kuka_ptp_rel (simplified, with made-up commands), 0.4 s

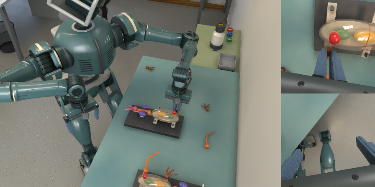R joints 126 55 -115 131 -71 82 -110, 326 -203 168, 0 -1 -100, 0 -100 1, 110. L joints 78 49 -77 106 82 -95 -6, 453 209 86, 3 0 -100, -88 -47 -3, 7. Torso joints 352. Base. Camera 999 -435 1014, -56 44 -71, 61 79 1

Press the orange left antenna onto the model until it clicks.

R: PTP_REL {A1 0.26, A2 0.47, A3 0.03, A4 0.57, A5 -0.05, A6 0.06, A7 0.17}
L: PTP_REL {A1 2.60, A2 -0.66, A3 1.54, A4 -0.26, A5 2.21, A6 -3.35, A7 -0.11}
L: GRIP(26.2)
